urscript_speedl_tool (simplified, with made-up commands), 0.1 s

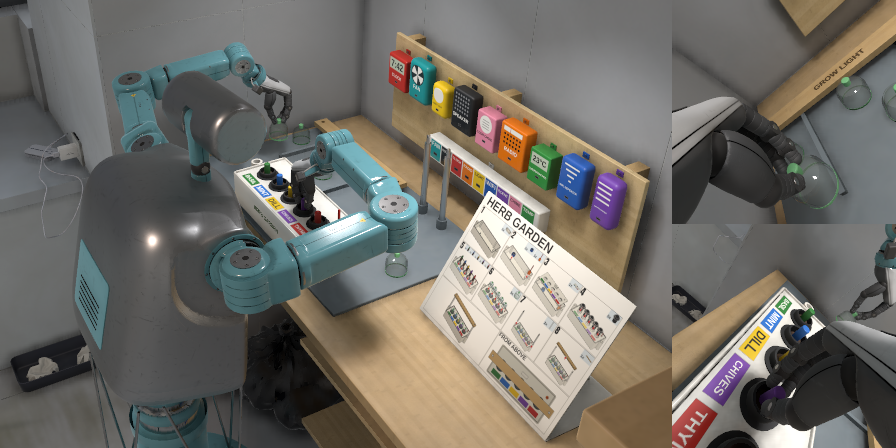R -62 1071 1657, -2 100 2, -50 -3 86, 12, tips 15 32 125, 24 59 126, 6 60 126. L -145 1062 2053, 0 100 1, -79 1 -61, 6, tips 15 -35 124, 24 -57 125, 7 -54 124. Base. Camera 1193, 1 57 82, 100 -1 0

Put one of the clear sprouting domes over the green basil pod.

right: speedl(in_tool([0.000, 0.000, 0.000, 0.00, 0.00, 0.00]), a=5)
right: rq_move(180)
right: set_thumb([0.000, -0.056, 0.001])
right: set_index([0.000, 0.048, 0.000])
right: set_middle([0.000, 0.049, 0.000])
left: speedl(in_tool([0.164, 0.118, -0.092, -0.02, 0.07, 0.61]), a=5)
left: rq_move(255)
left: set_thumb([0.007, -0.009, 0.002])
left: set_index([-0.002, 0.010, 0.000])
left: set_middle([0.000, 0.000, 0.000])
set_base([0.000, 0.000, 0.00])
